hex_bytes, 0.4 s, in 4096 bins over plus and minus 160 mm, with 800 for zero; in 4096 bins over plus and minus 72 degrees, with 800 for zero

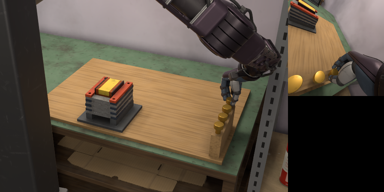R 249 590 981, 0 100 0, -38 0 93, 18, tips 13 22 104, 18 52 105, 3 54 105, -10 47 103, -24 48 92. Base. Camera 700, 1 51 86, 100 -1 0

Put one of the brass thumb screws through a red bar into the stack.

7F47FB6EE800800800F5E800800800800800800800800800800800800800800800800800800
